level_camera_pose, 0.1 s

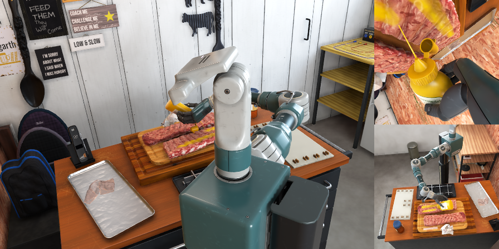R -65 636 1269, -84 7 54, -41 58 -70, 43, tips 15 16 124, 21 74 126, 3 74 125, -12 73 122, -27 69 109. Base. Camera 826, -4 48 88, 100 8 0
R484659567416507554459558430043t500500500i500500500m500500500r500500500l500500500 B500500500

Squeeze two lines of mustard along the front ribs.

R479659565416507554459558430028t500527494i500485497m500491498r500497499
